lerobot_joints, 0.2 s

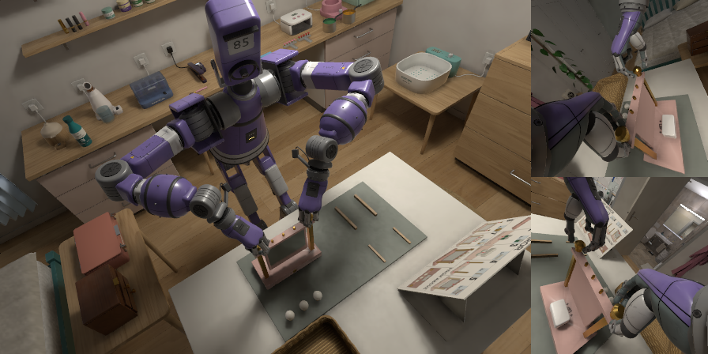R joints 135 75 -112 119 84 -52 19, 472 -252 251, 0 0 -100, 89 47 0, 30, tips 15 25 124, 24 69 125, 6 70 125, -10 40 66. L joints 129 25 -106 103 86 -44 27, 488 -61 250, 0 1 -100, -56 83 1, 30, tips 15 -24 124, 24 -69 125, 6 -69 126, -10 -40 66. Torso joints 461. Base. Camera 935 -371 1087, -60 26 -75, 55 82 -15
{"right_j1.pos": 134.7, "right_j2.pos": 75.3, "right_j3.pos": -111.7, "right_j4.pos": 119.1, "right_j5.pos": 83.6, "right_j6.pos": -51.8, "right_j7.pos": 19.1, "right_grip.pos": 31, "right_thumb_x.pos": 14.6, "right_thumb_y.pos": 24.6, "right_thumb_z.pos": 124.3, "right_index_x.pos": 24.1, "right_index_y.pos": 69.4, "right_index_z.pos": 125.4, "right_middle_x.pos": 6.0, "right_middle_y.pos": 69.6, "right_middle_z.pos": 125.3, "right_ring_x.pos": -9.8, "right_ring_y.pos": 40.4, "right_ring_z.pos": 65.6, "left_j1.pos": 128.6, "left_j2.pos": 24.8, "left_j3.pos": -106.5, "left_j4.pos": 103.1, "left_j5.pos": 85.8, "left_j6.pos": -43.9, "left_j7.pos": 27.2, "left_grip.pos": 31, "left_thumb_x.pos": 15.3, "left_thumb_y.pos": -24.4, "left_thumb_z.pos": 124.1, "left_index_x.pos": 23.8, "left_index_y.pos": -68.9, "left_index_z.pos": 124.8, "left_middle_x.pos": 5.9, "left_middle_y.pos": -69.4, "left_middle_z.pos": 125.7, "left_ring_x.pos": -10.0, "left_ring_y.pos": -40.3, "left_ring_z.pos": 65.6, "t1.pos": 460.6, "forward.pos": 0.0, "left.pos": 0.0, "turn_left.pos": 0.0}

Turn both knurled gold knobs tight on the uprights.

{"right_j1.pos": 132.5, "right_j2.pos": 73.8, "right_j3.pos": -109.7, "right_j4.pos": 110.6, "right_j5.pos": 104.9, "right_j6.pos": -51.8, "right_j7.pos": -16.6, "right_grip.pos": 31, "right_thumb_x.pos": 14.7, "right_thumb_y.pos": 25.0, "right_thumb_z.pos": 124.3, "right_index_x.pos": 24.1, "right_index_y.pos": 68.6, "right_index_z.pos": 125.4, "right_middle_x.pos": 6.0, "right_middle_y.pos": 69.6, "right_middle_z.pos": 125.2, "right_ring_x.pos": -9.9, "right_ring_y.pos": 40.2, "right_ring_z.pos": 65.5, "left_j1.pos": 126.5, "left_j2.pos": 22.8, "left_j3.pos": -102.1, "left_j4.pos": 107.7, "left_j5.pos": 68.5, "left_j6.pos": -58.0, "left_j7.pos": 59.7, "left_grip.pos": 31, "left_thumb_x.pos": 15.4, "left_thumb_y.pos": -24.2, "left_thumb_z.pos": 124.1, "left_index_x.pos": 23.8, "left_index_y.pos": -68.9, "left_index_z.pos": 124.8, "left_middle_x.pos": 5.9, "left_middle_y.pos": -68.8, "left_middle_z.pos": 125.7, "left_ring_x.pos": -10.2, "left_ring_y.pos": -40.4, "left_ring_z.pos": 65.2, "t1.pos": 458.7, "forward.pos": -0.2, "left.pos": 0.1, "turn_left.pos": 0.0}
